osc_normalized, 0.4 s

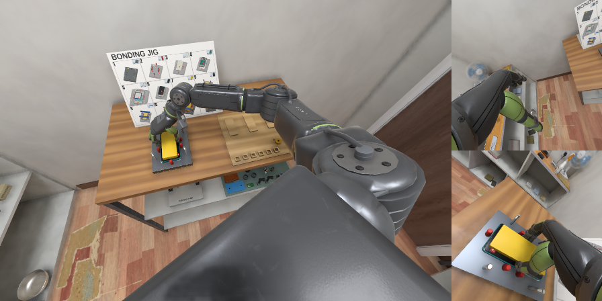R 538 -89 50, 1 0 -100, 37 93 0, 51, tips 16 11 125, 23 77 125, 6 77 125, -10 43 56, -22 42 51. L 402 371 478, 0 0 -100, -100 0 0, 96, tips 15 12 123, 21 -106 124, 4 -106 125, -13 -107 122, -28 -104 102. Base. Head -37 56. Camera 80 -41 581, 44 -33 -83, -60 -80 0

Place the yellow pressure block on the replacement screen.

[0.003, -0.001, -0.006, 0.000, 0.000, 0.000, -0.23, -0.003, -0.109, 0.005, 0.005, 0.070, 0.004, 0.001, 0.070, 0.006, 0.000, 0.000, 0.000, 0.000, 0.000, 0.000, 0.000, 0.000, 0.000, 0.000, 0.000, 0.000, -1.00, 0.000, 0.000, 0.000, 0.000, 0.000, 0.000, 0.000, 0.000, 0.000, 0.000, 0.000, 0.000, 0.000, 0.000, 0.000, 0.000, 0.000, 0.000, 0.000, 0.000]
